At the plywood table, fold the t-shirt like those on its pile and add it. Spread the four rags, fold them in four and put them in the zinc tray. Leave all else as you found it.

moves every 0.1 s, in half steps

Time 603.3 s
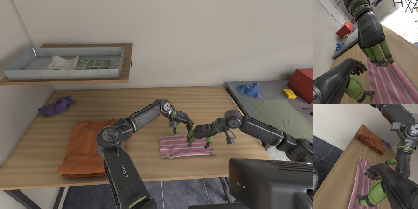C540 R557674378495600500401495515063t515508624i521586626m504586625r487586621l473584611e651644348 L540674400505600501403505477063t515492624i521415625m504414625r487414621l473411609e464622340

Rl500502499
Rl500503499
hold
R493504499500496500500l499502499 L501504499500502500500
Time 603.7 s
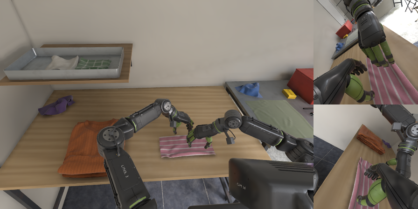C540 R557674378495600501401495515063t515508624i521586626m504586625r487586621l474584610e651644348 L541674400505600501403505477063t515492624i521415625m504414625r487414621l473411609e464622341

R484514499501490499500 L508514500500508503500
R472526499500482497500 L520526502500514503500e529512518
R462538498500476494500 L527540503499520504500
R462544498501476496500 L527546503500520506500
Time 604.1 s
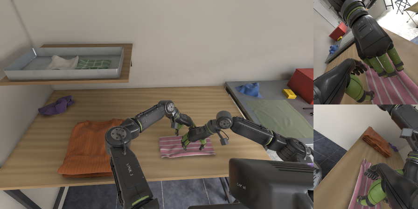C540 R550681378498600500400498500063t515508624i521586626m504586625r487586621l474582611e644647351 L545681401502600500401502488063t515492624i521415625m504414625r487414621l473411609e470625344

R473544497500482497500 L518546500500516503500
R486540495501490499500 L511540499501508501500
R493532496 L504534498
R500524497500500500500 L500524497
